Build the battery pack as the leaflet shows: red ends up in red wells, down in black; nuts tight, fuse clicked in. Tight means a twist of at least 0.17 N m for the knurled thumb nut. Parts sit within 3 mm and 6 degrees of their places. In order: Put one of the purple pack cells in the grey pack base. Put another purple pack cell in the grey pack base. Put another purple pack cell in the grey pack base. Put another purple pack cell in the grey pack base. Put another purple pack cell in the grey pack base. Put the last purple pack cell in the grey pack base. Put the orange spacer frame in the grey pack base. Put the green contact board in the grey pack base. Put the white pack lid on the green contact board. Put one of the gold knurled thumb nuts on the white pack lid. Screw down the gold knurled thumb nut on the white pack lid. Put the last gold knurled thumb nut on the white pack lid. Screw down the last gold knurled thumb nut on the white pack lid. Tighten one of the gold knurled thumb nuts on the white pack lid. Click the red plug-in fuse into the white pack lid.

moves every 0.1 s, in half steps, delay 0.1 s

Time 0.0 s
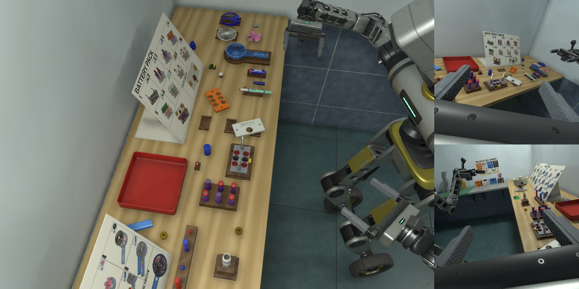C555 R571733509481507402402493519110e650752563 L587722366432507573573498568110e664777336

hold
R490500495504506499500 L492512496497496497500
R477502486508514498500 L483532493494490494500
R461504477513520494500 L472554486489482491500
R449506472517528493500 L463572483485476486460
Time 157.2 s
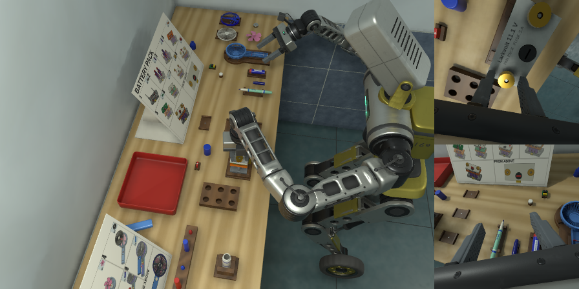C555 R539762538420557482478500598072e637774566 L516780429500600500599500510037e551736367

L500500500500400500500
L500500500500400500500
L500500500500400500500
L500500500500400500500
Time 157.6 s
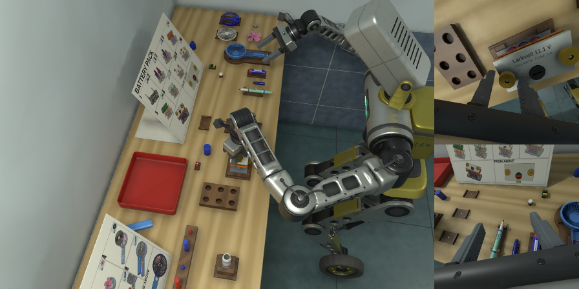C555 R539762537420557482478500598072e637774566 L516780429500600501566499575037e551737366

L500500500500400500500
L500500500500408500500
L500500500500442500500
hold
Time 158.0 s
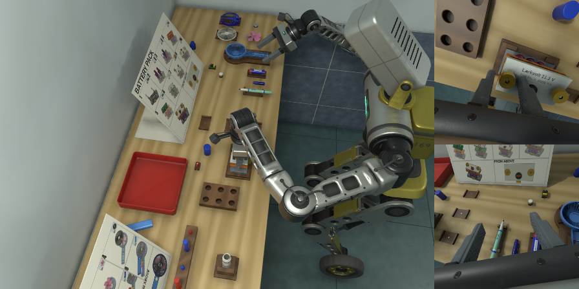C555 R539762538420557482478500598072e637774566 L516780429500600501506499600037e551737366

L500500500500496500500
hold
hold
L499500503500502500477
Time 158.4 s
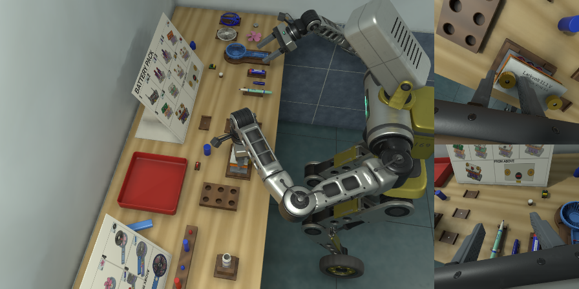C555 R539762538420557482478500598072e637774566 L516780429499600501489499599037e551737366

L499500503500508500500
L498500501500544500500
L498500501500586500500
L498500501500604500500
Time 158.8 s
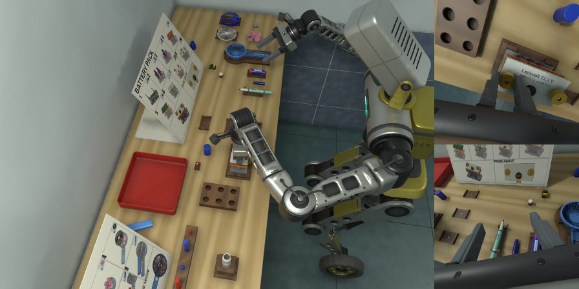C555 R539762537420557482478500598072e637774566 L516780429500600501512499599023e551737366

L498500501500608500500
L500500500501608502500
L500500500501608502500
L498500501500608500500
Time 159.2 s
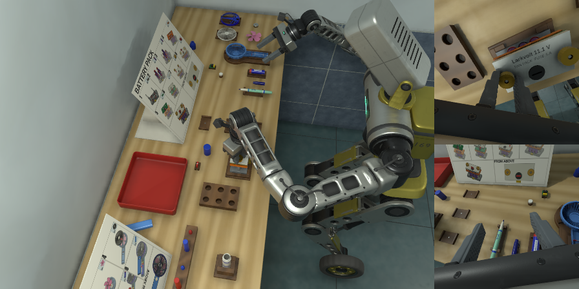C555 R539762537420557482478500598072e637774566 L516780429500600501573499568023e551737367

L498500501500608500500
L500500500501610502500e499490498
L500500500501610502500
L498500501500608500500
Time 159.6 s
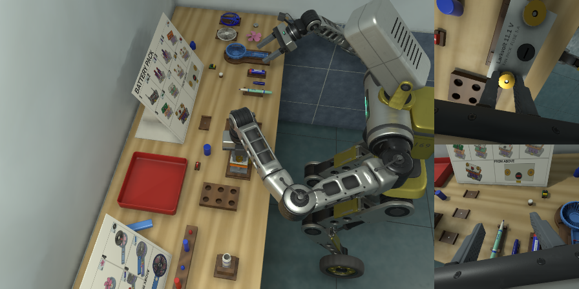C555 R539763537420557482478500598072e637775566 L516780429500600500599500484023e551736367

L498500501500608500500
L500500500500610500500
L500500500502610499500
L500500500502608499500
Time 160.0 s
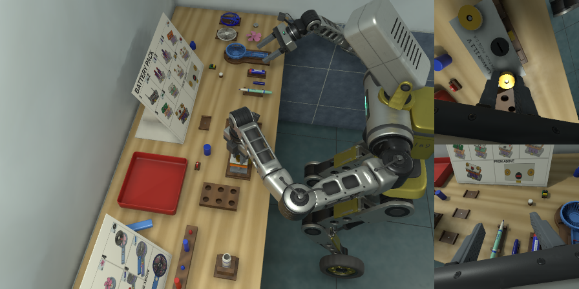C555 R539762537420557482478500598072e637775566 L516780429501600500556499417023e550736367

L500500500500608500500
L498500501501610502500
L498500501500610500500
L500500500500610500500
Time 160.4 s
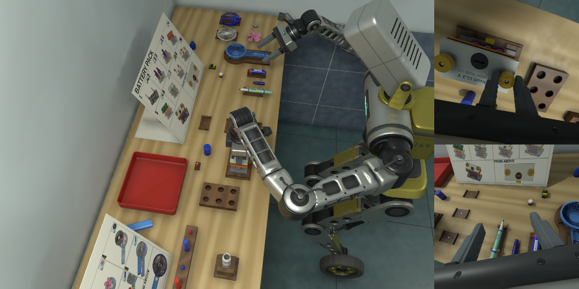C555 R539762538420557482478500598072e637775566 L516780429500600500490500401023e551736367

L500500500500602500500
L500500500500564500500
L500500500500524500500
hold
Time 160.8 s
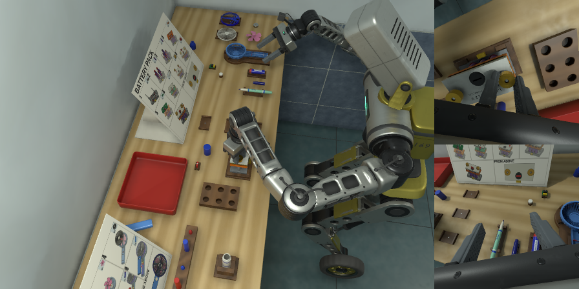C555 R539762538420557482478500598072e637775566 L516780429500600499430500429024e550736367

hold
L500500500500514500500
L500500500500526500500
L500500500500520500500
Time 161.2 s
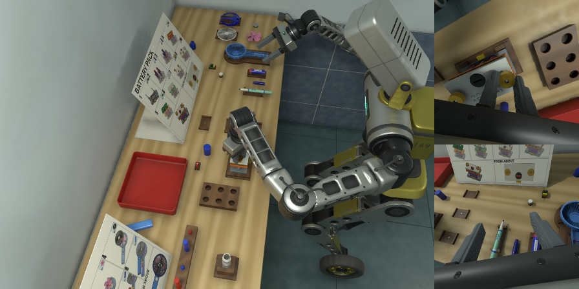C555 R539762538420557482478500598072e637775566 L516780429500600500424500435024e550736367

L499500498500510500500
hold
hold
L499500498500500500515
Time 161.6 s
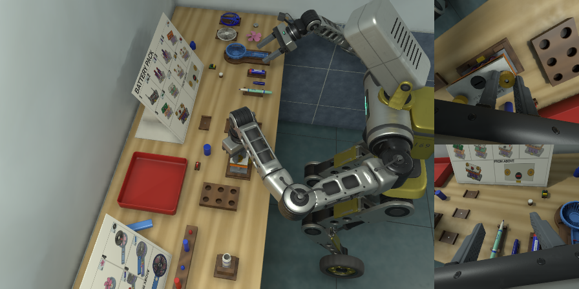C555 R539762538420557482478500598072e637775566 L516780429500600500420500440023e551736367

L500500500500500500510
hold
hold
L500500500500494500500
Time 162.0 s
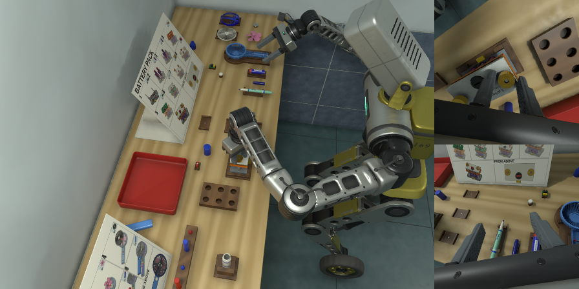C555 R539762537420557482478500598072e637775566 L516780429500600500420500440033e550736367

L500498500500456500500
L500496500500414500500
L500494500500396500500
L500496500500394500500
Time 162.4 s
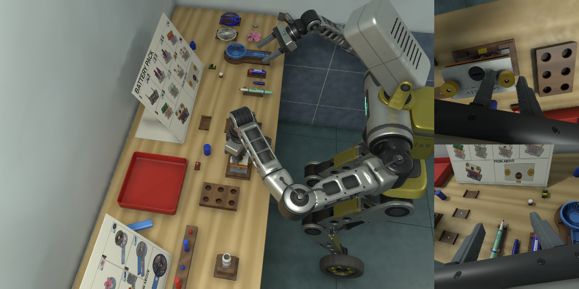C555 R539762538420557482478500598072e637775566 L516780429500600500452500412033e550736367

L500496500500392500500e499492498
L500496500500392500500
L500494500500392500500
L500496500500392500500
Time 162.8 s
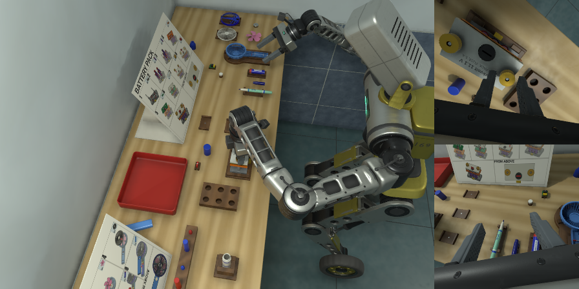C555 R539762538420557482478500598072e637774566 L516779429500600500521500402033e550735367

L500496500500392500500
L500496500500392500500
L500496500500392500500
L500492500502400499500
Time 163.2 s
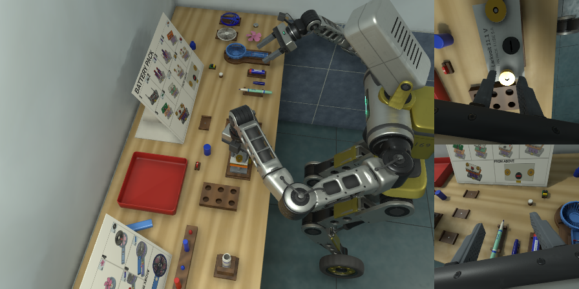C555 R539762537420557482478500598072e637774566 L516778429500600500590500457033e550735367

L501478502508436498500
L499466503514476498500
L491466497523494499500
L481474487531498498500
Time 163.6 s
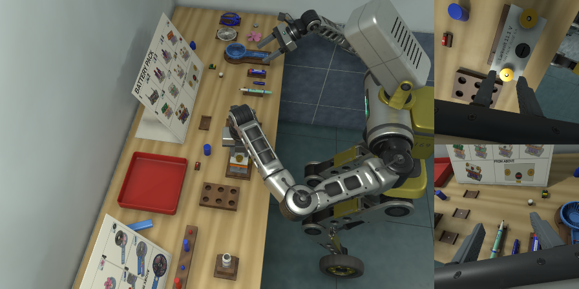C555 R539762538420557482478500598072e637774566 L515773430501600508600500495033e551734365

L471488474535498499500
L464500467535498499489
L461508464535498499500
L459510465535498499500
